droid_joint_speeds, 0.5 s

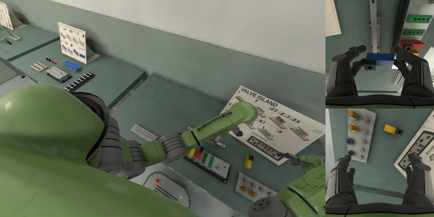R joints 30 -15 83 47 115 154 67, 444 -407 171, 0 1 -100, 95 31 0, 126, tips 18 -74 147, 18 74 147, -18 74 147, -18 -74 147. L joints -38 10 49 53 96 165 138, 468 -58 134, 0 17 -98, -100 0 0, 62, tips 18 39 146, 18 -39 147, -18 -40 147, -18 41 147. Torso joints 783. Base. Camera 94 35 769, 49 30 -82, 52 -86 0

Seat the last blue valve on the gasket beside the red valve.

[0.00, 0.00, 0.00, 0.00, 0.00, 0.00, 0.00, 0.00, 0.000, 0.000, 0.000, 0.000, 0.000, 0.000, 0.000, 0.000, 0.000, 0.000, 0.000, 0.000, 0.00, 0.00, 0.00, 0.00, 0.00, 0.00, 0.00, 0.50, 0.000, 0.000, 0.000, 0.000, 0.000, 0.000, 0.000, 0.002, -0.002, 0.000, -0.002, -0.002, 0.000, -0.027, -0.011, -0.002]
